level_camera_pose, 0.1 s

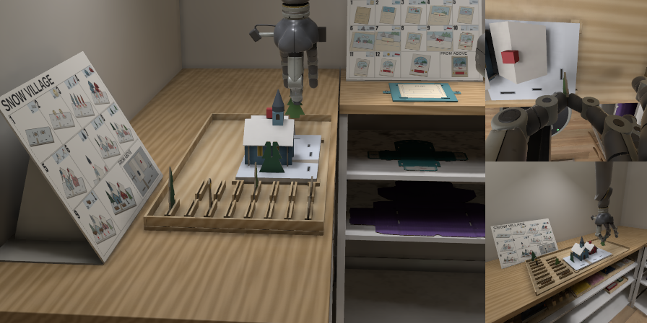R 115 402 1742, 2 99 10, 15 -10 98, 0, tips 0 -10 175, 30 95 176, 0 9 177, -30 94 176. Base. Camera 531, -1 31 95, 100 2 0
R529600685502599510515490598000t500500500i500500500m500500500r500500500 B500500500

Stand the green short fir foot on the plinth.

R529608685502599511513489599000t500526485m500458473
